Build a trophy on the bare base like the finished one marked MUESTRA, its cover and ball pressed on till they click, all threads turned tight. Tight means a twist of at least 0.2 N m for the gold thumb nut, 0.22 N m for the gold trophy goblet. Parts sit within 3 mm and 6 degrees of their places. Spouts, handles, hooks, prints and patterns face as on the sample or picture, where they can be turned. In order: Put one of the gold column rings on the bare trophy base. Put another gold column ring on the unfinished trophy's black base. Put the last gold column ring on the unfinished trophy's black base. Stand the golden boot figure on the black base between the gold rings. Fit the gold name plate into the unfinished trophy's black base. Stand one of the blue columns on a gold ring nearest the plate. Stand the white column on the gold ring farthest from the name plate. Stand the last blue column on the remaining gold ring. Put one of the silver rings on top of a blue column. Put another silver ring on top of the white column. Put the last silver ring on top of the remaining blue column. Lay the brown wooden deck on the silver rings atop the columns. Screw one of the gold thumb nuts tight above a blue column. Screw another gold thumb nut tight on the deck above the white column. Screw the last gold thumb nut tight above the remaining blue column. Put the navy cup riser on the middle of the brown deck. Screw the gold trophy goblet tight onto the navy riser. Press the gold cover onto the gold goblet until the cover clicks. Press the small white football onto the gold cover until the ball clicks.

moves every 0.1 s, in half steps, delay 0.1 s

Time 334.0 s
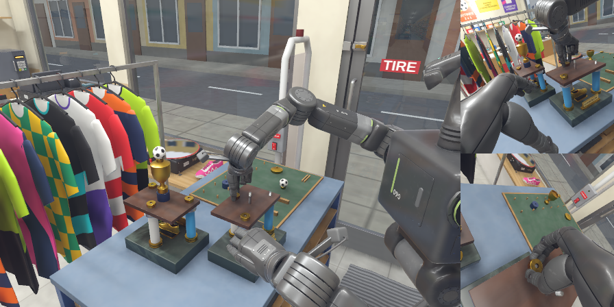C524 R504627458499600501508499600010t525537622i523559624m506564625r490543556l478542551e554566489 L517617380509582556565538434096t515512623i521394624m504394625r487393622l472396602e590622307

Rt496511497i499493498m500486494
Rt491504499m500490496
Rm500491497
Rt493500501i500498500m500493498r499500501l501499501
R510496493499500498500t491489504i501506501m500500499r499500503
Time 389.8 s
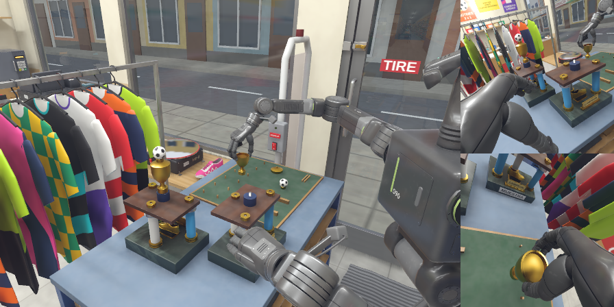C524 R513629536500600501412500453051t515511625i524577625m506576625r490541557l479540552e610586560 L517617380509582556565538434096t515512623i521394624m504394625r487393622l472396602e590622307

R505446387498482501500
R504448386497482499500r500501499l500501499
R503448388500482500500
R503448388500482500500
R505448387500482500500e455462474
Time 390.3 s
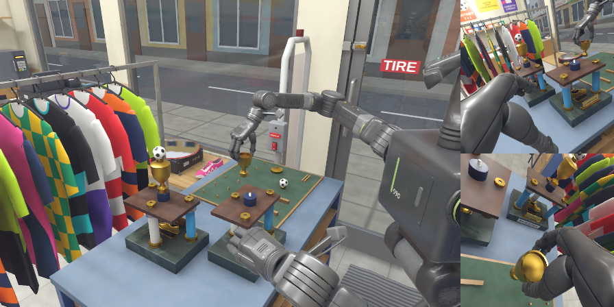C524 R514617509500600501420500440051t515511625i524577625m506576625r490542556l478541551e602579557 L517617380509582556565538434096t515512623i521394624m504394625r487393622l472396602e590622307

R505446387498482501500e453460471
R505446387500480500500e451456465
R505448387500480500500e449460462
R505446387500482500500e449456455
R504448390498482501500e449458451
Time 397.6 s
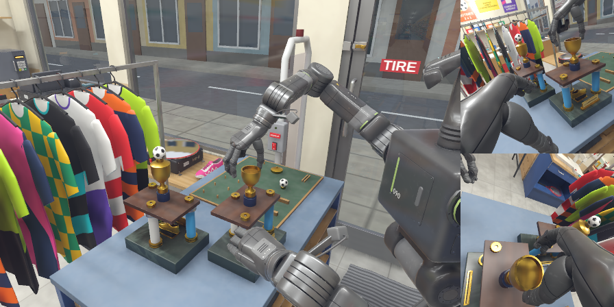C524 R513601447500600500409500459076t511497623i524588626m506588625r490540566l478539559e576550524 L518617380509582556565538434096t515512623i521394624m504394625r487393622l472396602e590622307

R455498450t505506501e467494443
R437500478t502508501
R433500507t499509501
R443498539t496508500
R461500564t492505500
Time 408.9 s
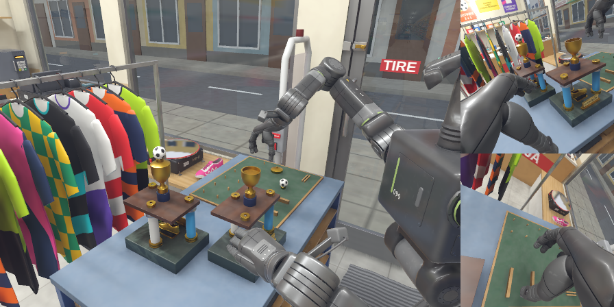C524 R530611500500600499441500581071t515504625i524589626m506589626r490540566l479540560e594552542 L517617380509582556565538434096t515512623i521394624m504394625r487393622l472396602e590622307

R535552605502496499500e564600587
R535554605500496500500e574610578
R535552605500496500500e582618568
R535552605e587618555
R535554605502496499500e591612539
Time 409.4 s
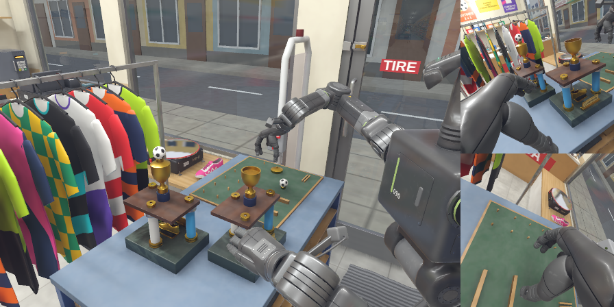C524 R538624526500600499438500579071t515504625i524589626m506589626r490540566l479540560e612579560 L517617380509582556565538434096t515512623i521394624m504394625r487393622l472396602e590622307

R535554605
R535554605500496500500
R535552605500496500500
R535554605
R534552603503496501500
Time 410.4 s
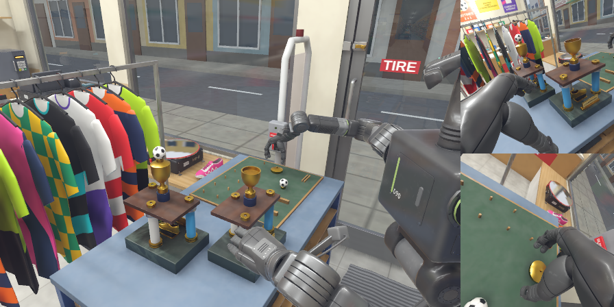C524 R555651577500600499433501574071t515504625i524589626m506589626r490540566l479540560e650612559 L518617380509582556565538434096t515512623i521394624m504394625r487393622l472396602e590622307

R525546579501498502500
R517536552501498502500
R509524524
R502510508
hold
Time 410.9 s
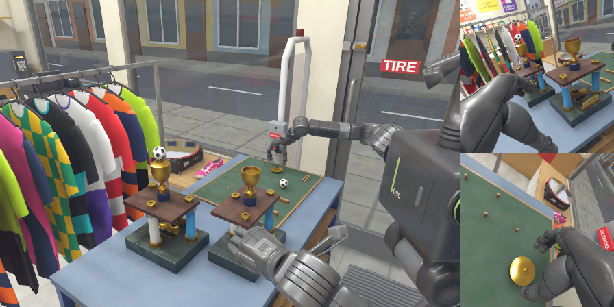C524 R559659589500600500432500573071t515504625i524589626m506589626r490540566l479540560e654614558 L518617380509582556565538434096t515512623i521394624m504394625r487393622l472396602e590622307

hold
hold
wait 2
R497496495
hold
hold
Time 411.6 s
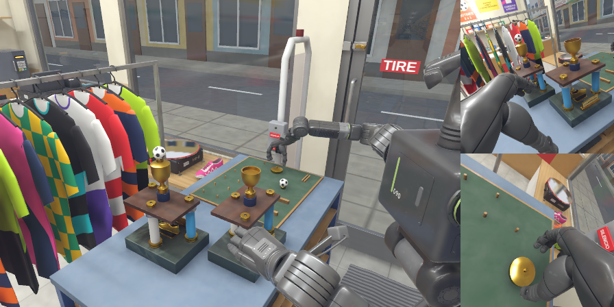C524 R559659589500600500432500573071t515504625i524589626m506589626r490540566l479540560e653614558 L518617380509582556565538434096t515512623i521394624m504394625r487393622l472396602e590622307

hold
R501512497
R502526499
R504540500
R503544501e501508497
R502542499e501510497
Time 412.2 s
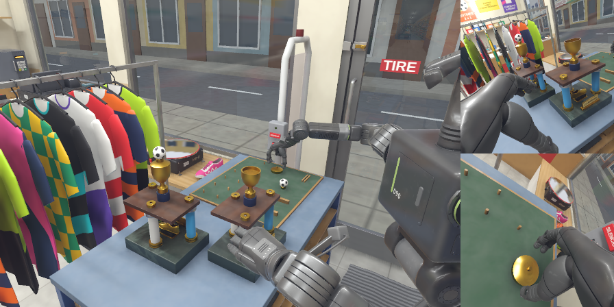C524 R559665589500600500432500573071t515504625i524589626m506589626r490540566l479540560e654614557 L518617380509582556565538434096t515512623i521394624m504394625r487393622l472396602e590622307

R499532498e499508498
R501516497
R499504498500498500500
hold
hold
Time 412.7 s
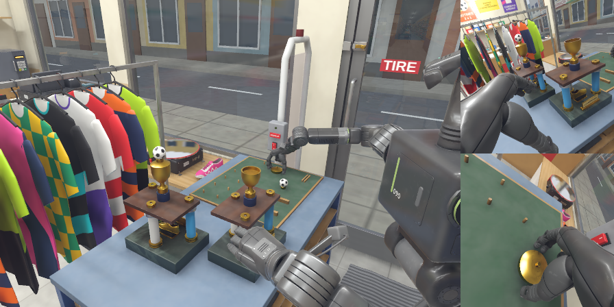C524 R559671589500600500432500573071t515504625i524589626m506589626r490540566l479540560e654615557 L518617380509582556565538434096t515512623i521394624m504394625r487393622l472396602e590622307

hold
Rt500503500i500497500m500495500
hold
Ri500497500m500495500
Rt500503500i500497500m500495500
Ri500496500m500495500
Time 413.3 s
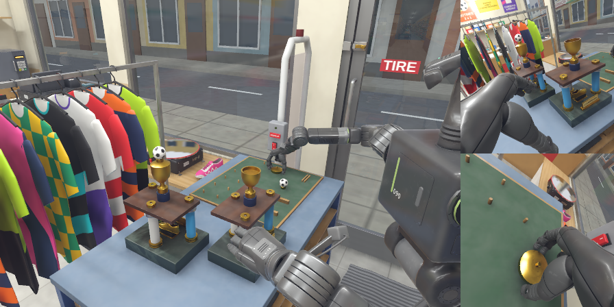C524 R559671589500600500431500573063t515506625i524586626m506583626r490540566l479540560e654615557 L518617380509582556565538434096t515512623i521394624m504394625r487393622l472396602e590622307

Rt500503500m500494500
Rt500503500i500496500m500494500
Rt500503500i500496500m500498500
Rt500498500i500495500m500500499
Ri500495499
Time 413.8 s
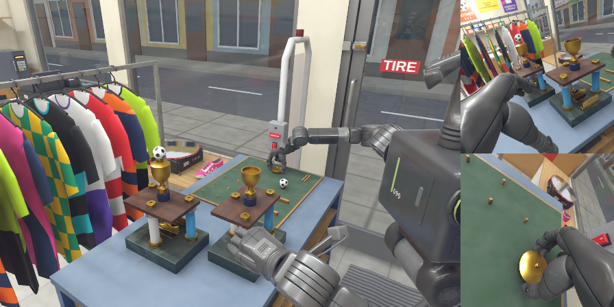C524 R559670589500600500431500573056t515509625i524580626m506578626r490540566l479540560e654615557 L518617380509582556565538434096t515512623i521394624m504394625r487393622l472396602e590622307

Ri500494500
R499494498t500504500i500498500m500498500
R499480494t501516499i499495499m500494499r500500498l500500498
R495462485500498500500t501525497i499491498m500490497r500500497
R487448458500492500500t502525497i499488498m500489497r500500497l501500497
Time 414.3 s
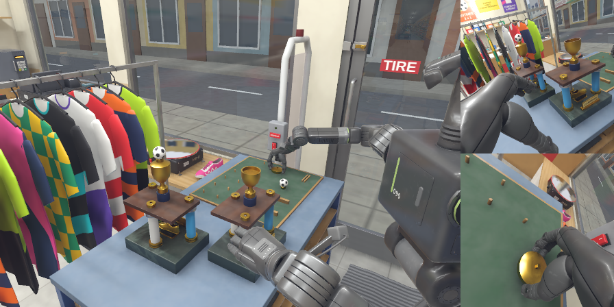C524 R559669589500600500431500573053t515509625i524577625m506577625r490540565l478540558e654615557 L518617380509582556565538434096t515512623i521394624m504394625r487393622l472396602e590622307

R477440427500486500500t502526496i499485498m500487497r500500497e493494503
R469436404502482499500r500500497l501501498e485492507
R466436397502482499500r500500497l500500498e474488510
R464436393500480500500i498486497r500500497l500500498e466478513
R466434392498480501500e465476514
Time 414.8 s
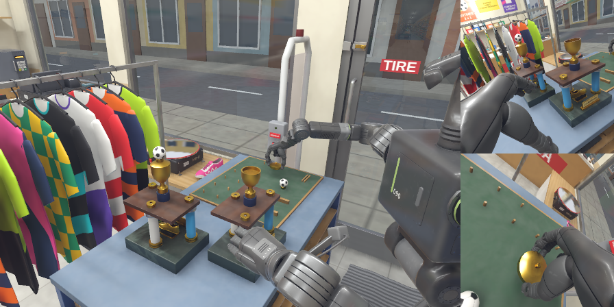C524 R553655570500600501423500564051t515510625i525576626m506576625r490540560l479540555e650612559 L518617380509582556565538434096t515512623i521394624m504394625r487393622l472396602e590622307

R467436394497480499500r500501497l500501498e455470517
R467436394499478498500e448464517
R467438394499480498500e437456516
R467436394500480500500r499501499l500501498
R467436394500480500500
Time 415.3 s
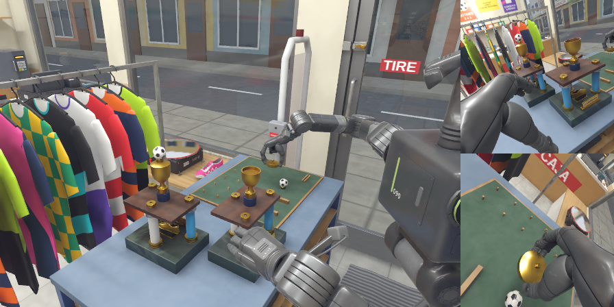C524 R545640544500600500413500550051t515509625i524576625m506575625r490541557l478541552e637603563 L518617380509582556565538434096t515512623i521394624m504394625r487393622l472396602e590622307

R467434394500478500500
R467436394500480500500r500502499
R467438394498480501500
R467436394498480501500
R467436396498480501500e422414474
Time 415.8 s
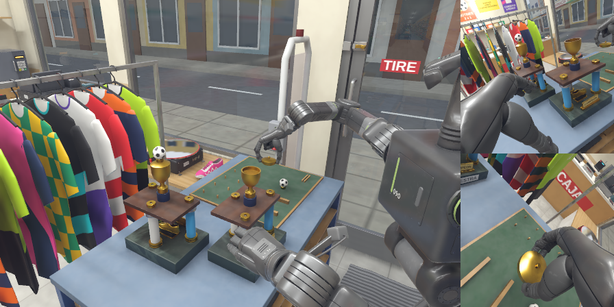C524 R537624519500600500406500534051t515509625i524576625m506575625r490543556l478542551e617585562 L518617380509582556565538434096t515512623i521394624m504394625r487393622l472396602e590622307

R467436396500480500500e420414466
R467436396500480500500e425412457
R469438395500480500500
R469436395498480501500
R469436395498480501500
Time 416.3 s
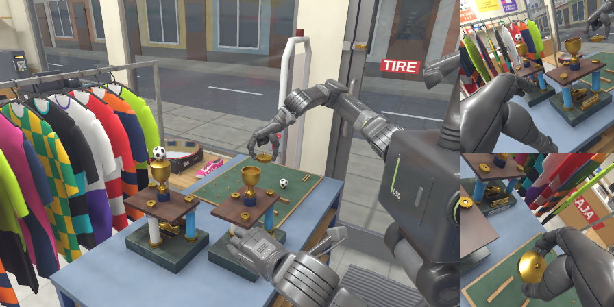C524 R529609494500600501402500518051t515509625i524576625m506575625r490543556l478542551e599565551 L517617380509582556565538434096t515512623i521394624m504394625r487393622l472396602e590622307

R468436398498480501500
R468436398500480500500e442442432
R467436396500480500500e446444426
R470436397500480500500e451448423
R471442399498480501500e454458424
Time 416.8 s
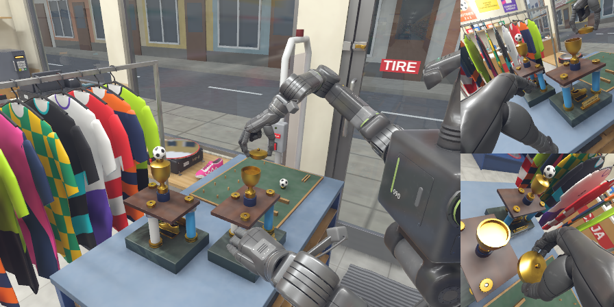C524 R520595468501600500400501501051t515509625i524576625m506575625r490543556l478542551e584551534 L517617380509582556565538434096t515512623i521394624m504394625r487393622l472396602e590622307

R474470411498482501500
R480506428498486501500
R489532457
R498536486499496503500
R503524503
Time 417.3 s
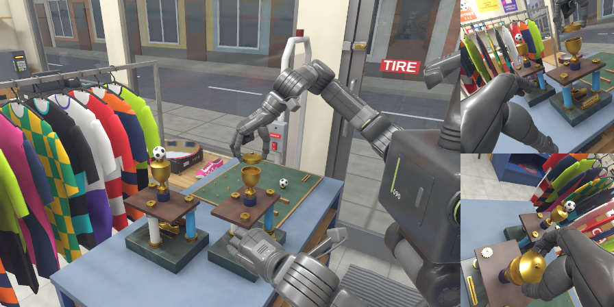C524 R515593450501600500401501490051t515509625i524576625m506575625r490543556l478542551e576549524 L517617380509582556565538434096t515512623i521394624m504394625r487393622l472396602e590622307

hold
R503500503
hold
hold
hold
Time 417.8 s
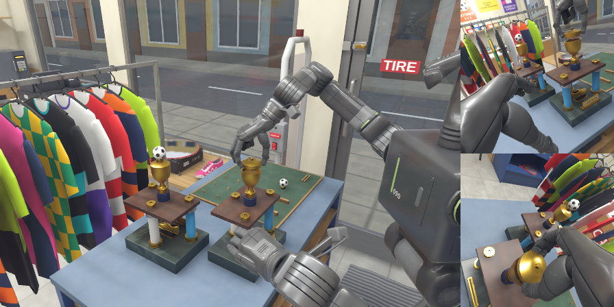C524 R515595450500600500401500489051t515509625i524576625m506575625r490543556l478542551e576550524 L517617380509582556565538434096t515512623i521394624m504394625r487393622l472396602e590622307

hold
R505498506
hold
hold
hold
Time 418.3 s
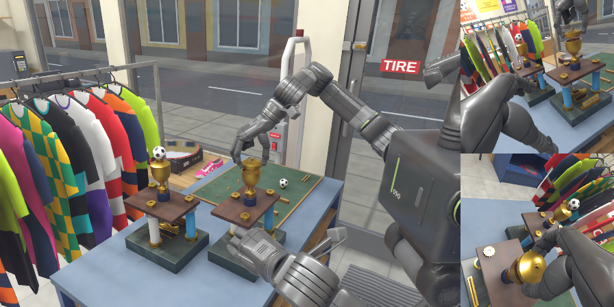C524 R515596451500600500401500489051t515509625i524576625m506575625r490543556l478542551e576550525 L517617380509582556565538434096t515512623i521394624m504394625r487393622l472396602e590622307

R501504502504500500500
R498510501509500500500
R498512501
R500510500504500500500
R503510501
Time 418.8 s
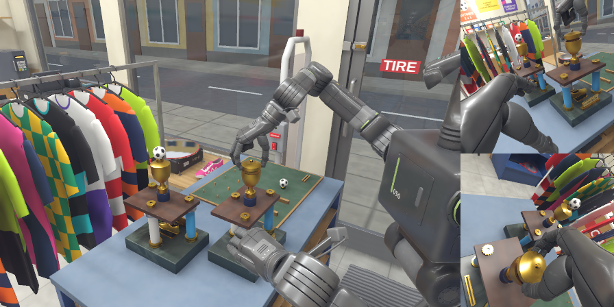C524 R514597451500600504401500489051t515509625i524576625m506575625r490543556l478542551e575550523 L517617380509582556565538434096t515512623i521394624m504394625r487393622l472396602e590622307

R503508503
hold
hold
hold
hold
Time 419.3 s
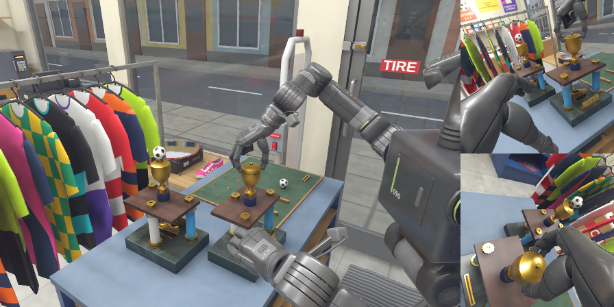C524 R515599451500600505401500489051t515509625i524576625m506575625r490543556l478542551e575550523 L517617380509582556565538434096t515512623i521394624m504394625r487393622l472396602e590622307

hold
R503502501t503536492i498482496m500483495
R503508501t503539491i498481496m500482494
R503512501i498480496
R501516502m499482494e500500500
R501520502
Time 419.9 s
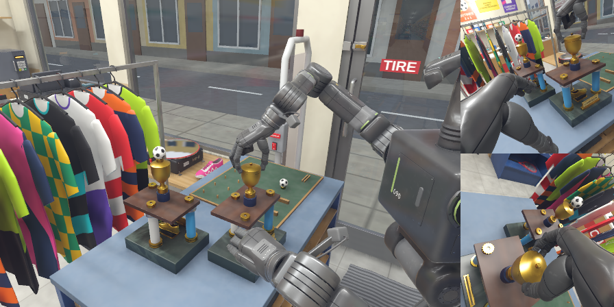C524 R515600451499600504401499489051t515510625i525576626m506575625r490543556l478542551e575550523 L518617380509582556565538434096t515512623i521394624m504394625r487393622l472396602e590622307

R501524502
R502528504
R502530504
R502530504
hold
R502520504
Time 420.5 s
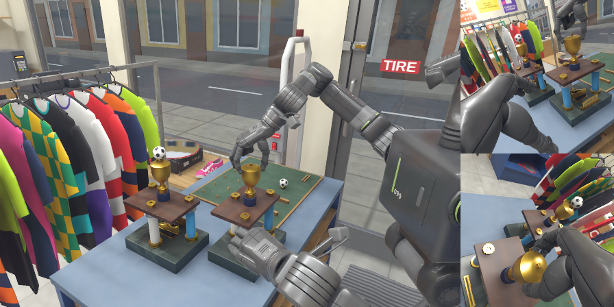C524 R515600451498600504401499489051t515510624i524575626m506575624r490543556l478542551e575550523 L518617380509582556565538434096t515512623i521394624m504394625r487393622l472396602e590622307

R502510504
R502500504
R502494504
R503492503
hold
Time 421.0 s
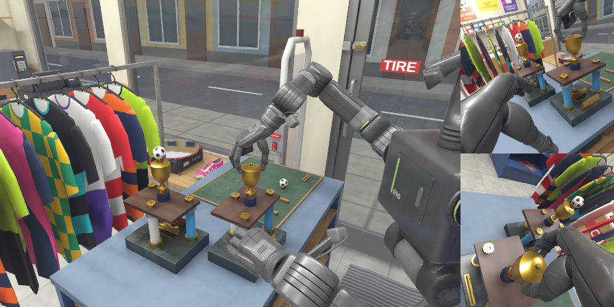C524 R515600451500600505401500489051t515510624i525576626m506575625r490543556l478542551e575550523 L517617380509582556565538434096t515512623i521394624m504394625r487393622l472396602e590622307

hold
R503494501t501520498i499490498m500491498
Rt500499500i500499500m500499500
Ri500501500m500501500
Rt500499500i500502500m500501500
Rt500499500i500502500m500502500
R503494503t500498500i500502500m500502500
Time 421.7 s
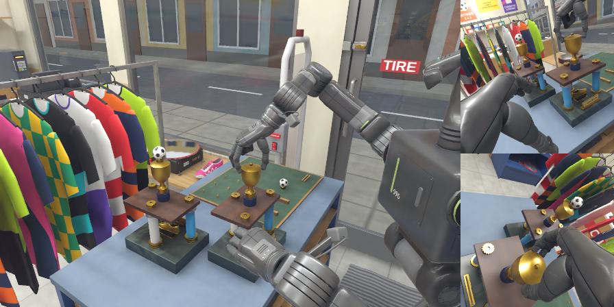C524 R515599451500600504401500489057t515507625i525578626m506577625r490543556l478542551e575550523 L517617380509582556565538434096t515512623i521394624m504394625r487393622l472396602e590622307

R502482504t500497500i500507500m500507500r500498504l500499503
R502462504t500501500i499506500r500499504
R507434510t500503500r500498507l501498506
R513422523500496500500t500504500r500500504e527478512
R527454554498488501500r500501503l500500503e540500548
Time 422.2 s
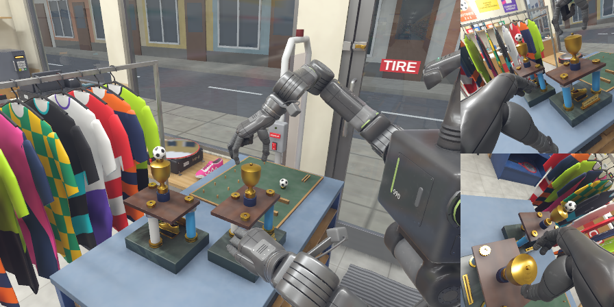C524 R515588453500600504401500488062t515508625i524585626m506584625r490541562l479539557e578547524 L517617380509582556565538434096t515512623i521394624m504394625r487393622l472396602e590622307

R540504581498482501500r500500502l500500502
R546544600497480499500
R548556603499478498500
R546558600499478498500r500499501l501500501
R546558595500478500500
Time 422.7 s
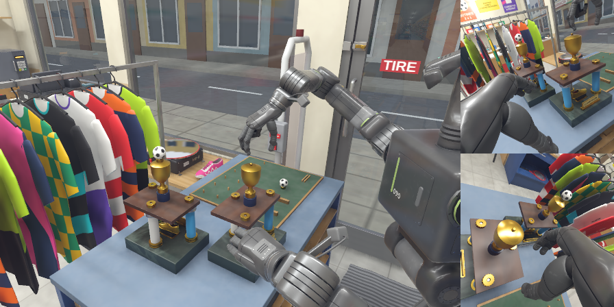C524 R525596474499600503404500472061t515509625i524585626m506584625r490541565l479539559e591561546 L517617380509582556565538434096t515512623i521394624m504394625r487393622l472396602e590622307

R545558594500480500500r500499501e582578572
R547558593499480498500r500500501
R548558595499480498500
R546558595499480498500
R544558596499478498500
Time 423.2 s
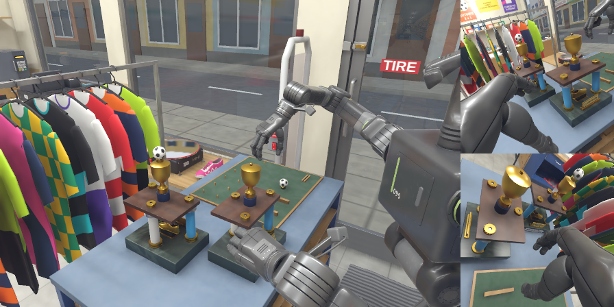C524 R536610497499600502410500456061t515509625i524585626m506584625r490540566l479539559e613581561 L517617380509582556565538434096t515512623i521394624m504394625r487393622l472396602e590622307

R544558596499478498500
R546558595500478500500
R545556594500480500500
R546558595499480498500e578562497
R544558596499478498500e565558492
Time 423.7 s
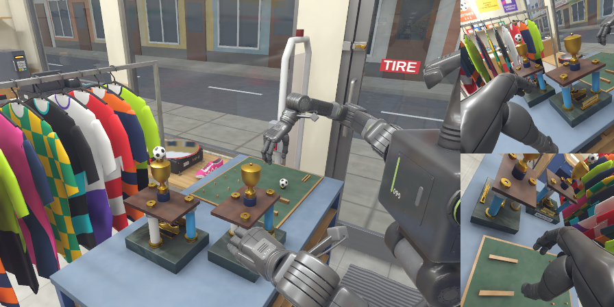C524 R547625521499600501419500441061t515509625i524585626m506584625r490540566l479539559e634598563 L518617380509582556565538434096t515512623i521394624m504394625r487393622l472396602e590622307

R544558594500478500500
R544558594502478499500
R545560592501478497500
R540562587499480498500
R531570567500484500500e524522491
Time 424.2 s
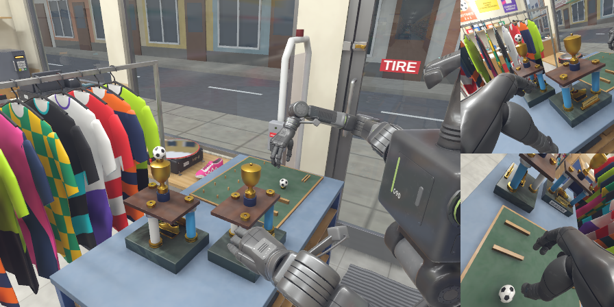C524 R558640544500600499431500428061t515509625i524585626m506584625r490540566l479539559e647607561 L518617380509582556565538434096t515512623i521394624m504394625r487393622l472396602e590622307

R521578545502490499500e516520492
R509568520
R503548505
R499524498
hold
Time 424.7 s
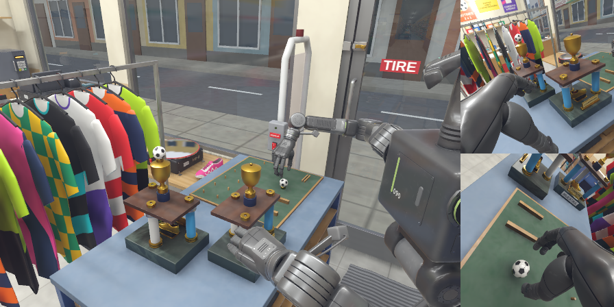C524 R560654550500600500434500425061t515509625i524585626m506584625r490540566l479539559e649610560 L518617380509582556565538434096t515512623i521394624m504394625r487393622l472396602e590622307

hold
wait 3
R498498496
R497498495
hold
hold
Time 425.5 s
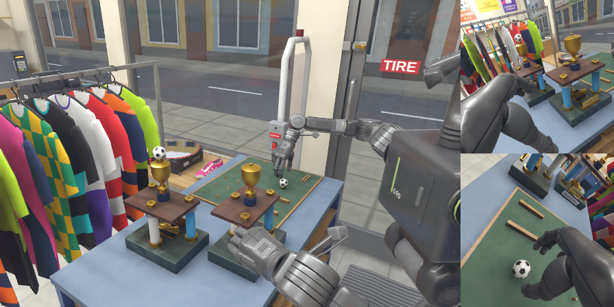C524 R560654549500600500434500425061t515509625i524585626m506584625r490540566l479539559e649610560 L518617380509582556565538434096t515512623i521394624m504394625r487393622l472396602e590622307

hold
R499510498
R501524497
R501540497
R500546496
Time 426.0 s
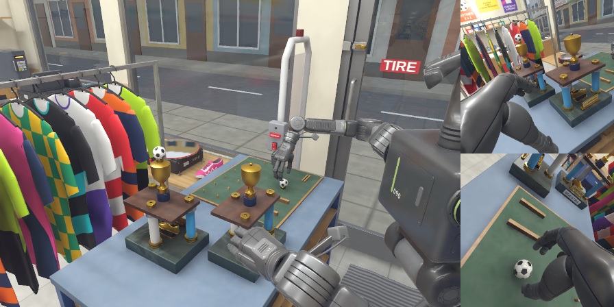C524 R560659549500600500434500425061t515509625i524585626m506584625r490540566l479539559e649610560 L518617380509582556565538434096t515512623i521394624m504394625r487393622l472396602e590622307

R501542497
R501532497
R501516497
hold
R499498498
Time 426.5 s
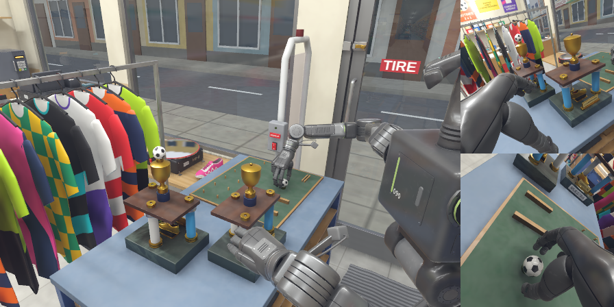C524 R560666549500600500434500425061t515509625i524585626m506584625r490540566l479539559e649610560 L518617380509582556565538434096t515512623i521394624m504394625r487393622l472396602e590622307

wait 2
Rt500505500i500496500m500495500
hold
Ri500496500m500495500
R499498498500498500500t500504500i500495500m500495500
Rt500504500i500495500m500495500
R499498498500500500500t500504500i500494500m500495500
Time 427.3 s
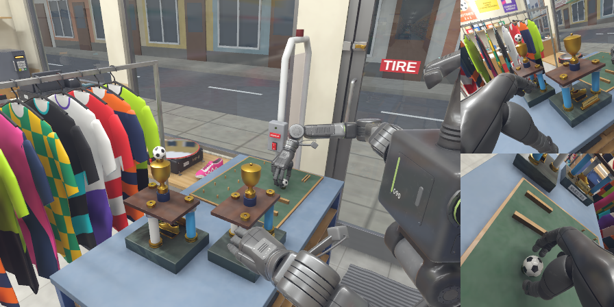C524 R560666549500600500435500424048t515515625i524578626m506577625r490540566l479539559e649610560 L518617380509582556565538434096t515512623i521394624m504394625r487393622l472396602e590622307

Rt500504500i500494500m500495500
Rt500504500i500493500m500495500
Rt500504500i500493500m500495500
Rt500505500i500493500m500495500
Rt499500500i500498499m500495500
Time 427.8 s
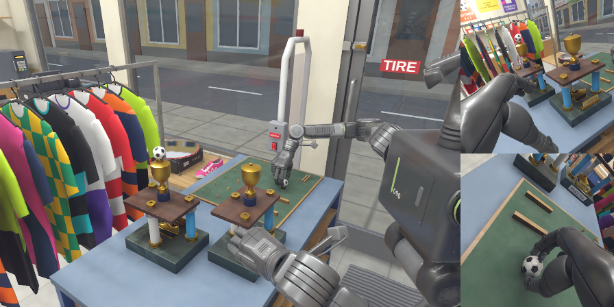C524 R560666549500600500434500424035t515520625i524569626m506569625r490540566l479539559e649610560 L518617380509582556565538434096t515512623i521394624m504394625r487393622l472396602e590622307

Rm500498500
Rt501509499i499494499m500498499r500500499
Rt502518497i499491499m500495498r500500497l500500497
Rt502522495i499488498m500492497
R499496498i498488497r500500497
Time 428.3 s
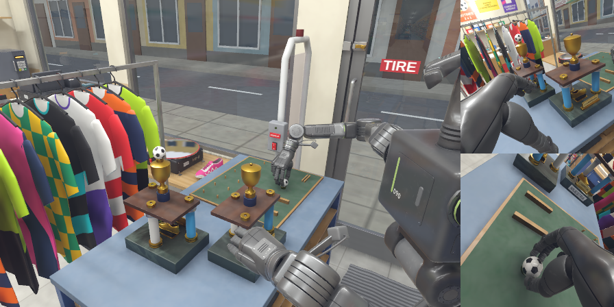C524 R560666549500600500434500424032t515521625i524567626m506567625r490540564l479540558e649610560 L518617380509582556565538434096t515512623i521394624m504394625r487393622l472396602e590622307

R498482496t502521495i498486496m500490497r500500497l501500498e505508497
R497462488500502500500l501501498
R486444465500512500500r500500497l501501498
R473430442500520500500i498487496l500500498
R464422422500526500500r500501497l500500498
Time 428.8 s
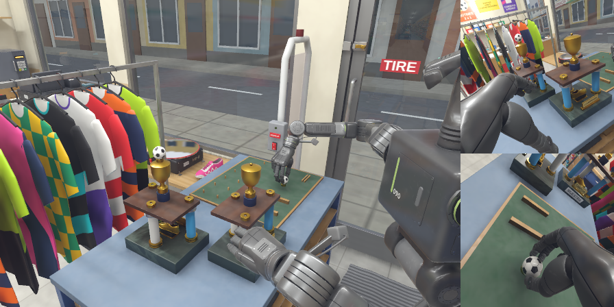C524 R559658545500600500431500428031t515521625i525567626m506566626r490540560l479540554e649609560 L518617380509582556565538434096t515512623i521394624m504394625r487393622l472396602e590622307

R460420413500530500500
R458420409500532500500l500501498e463480510
R459422411500532500500r499501498
R460420413500532500500
R462422412500530500500
